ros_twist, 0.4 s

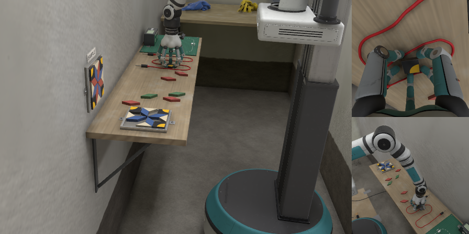R 548 -230 16, 0 0 -100, -17 99 0, 54, tips 0 -36 146, 33 -11 146, 20 28 146, -20 28 146, -33 -11 146. Base. Camera 238 1623 645, 13 -89 -44, -99 -16 4

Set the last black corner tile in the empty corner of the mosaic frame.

twist: {linear: {x: 0.000, y: 0.000, z: -0.003}, angular: {x: 0.00, y: 0.00, z: 0.00}}
gripper: {position: 0.053}
thumb: {thumb_x: 0.000, thumb_y: -0.004, thumb_z: 0.003}
index: {index_x: 0.004, index_y: -0.001, index_z: 0.004}
middle: {middle_x: 0.002, middle_y: 0.001, middle_z: 0.004}
ring: {ring_x: -0.001, ring_y: 0.004, ring_z: 0.004}
little: {little_x: -0.004, little_y: 0.000, little_z: 0.004}
cmd_vel: {linear: {x: 0.000, y: 0.000}, angular: {z: 0.000}}
